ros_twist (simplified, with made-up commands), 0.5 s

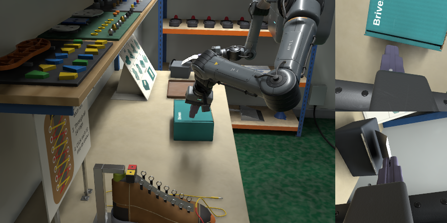R 378 -653 128, 99 -5 -14, 14 -1 99, 0. L 378 186 136, 24 -38 -89, -97 -13 -20, 0. Base. Camera 330 1507 739, 10 -91 -41, -99 -12 1

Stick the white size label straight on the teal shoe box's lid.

right_twist: {linear: {x: -0.027, y: 0.275, z: 0.056}, angular: {x: 0.00, y: 0.00, z: 0.07}}
right_gripper: {position: 0.000}
left_twist: {linear: {x: 0.000, y: 0.000, z: 0.000}, angular: {x: 0.00, y: 0.00, z: 0.00}}
left_gripper: {position: 0.000}
cmd_vel: {linear: {x: 0.000, y: 0.000}, angular: {z: 0.000}}
